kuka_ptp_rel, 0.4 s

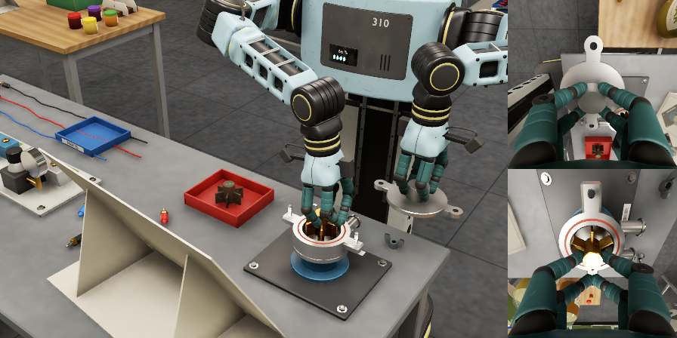R joints 102 0 -107 70 -70 69 74, 491 97 123, 2 17 -98, -99 14 0, 18, tips 18 -17 130, 19 17 131, -19 5 127, -19 -5 127. L joints 120 60 -113 120 -76 85 49, 408 222 179, 0 0 -100, 99 -13 0, 13, tips 19 15 129, 19 -15 130, -19 -14 129, -19 14 129. Torso joints 678. Base. Camera 1302 406 756, -74 -42 -52, -49 87 -1

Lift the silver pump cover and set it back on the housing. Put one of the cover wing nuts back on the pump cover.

R: PTP_REL {A1 -1.35, A2 -0.29, A3 -1.28, A4 -0.10, A5 -0.71, A6 -1.71, A7 0.03}
R: GRIP(3.0)
L: GRIP(0.0)
